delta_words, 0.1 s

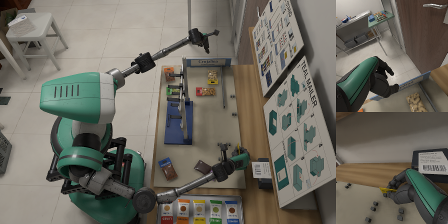R 244 1240 629, 5 64 77, 100 -2 -5, 0, tips 15 41 124, 23 54 125, 6 54 125, -10 40 64, -21 39 57. L 139 1122 1208, 30 95 0, -5 1 -100, 15, tips 15 -25 124, 15 -68 125, 6 -43 75, -10 -41 66, -21 -39 60. Base. Camera 2079, -6 82 57, 100 7 0

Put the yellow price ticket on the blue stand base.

R left 1 up 26 open 1t502516494i498492497m499492497r500500497l501501498 L right 0 open 1t500501500i500500500m500500500l499500500 B500500500
